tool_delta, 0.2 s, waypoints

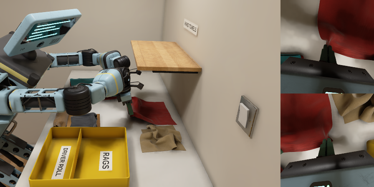R -14 603 1146, 29 96 3, 10 0 -99, 2. L -33 606 1329, 21 98 3, 10 1 -100, 2. Base. Camera 661, 2 40 92, 100 -5 0

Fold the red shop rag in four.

R484505469500512500498 L482504470499508500498
